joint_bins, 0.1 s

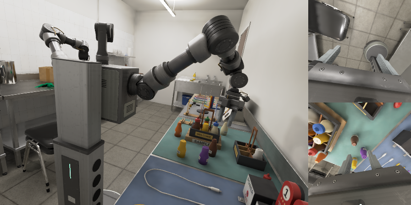R joints 24 135 -50 112 -65 36 131, 156 -648 206, -10 9 -99, -68 -73 0, 47. L joints -18 131 18 113 -68 33 133, 416 478 236, 0 0 -100, 0 -100 0, 110. Torso joints 698. Base. Camera -633 -534 462, 92 30 -27, 34 -93 10

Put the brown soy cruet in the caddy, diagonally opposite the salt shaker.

127 126 128 132 130 123 119 109 128 128 128 128 128 128 128 255 128 128 128 128
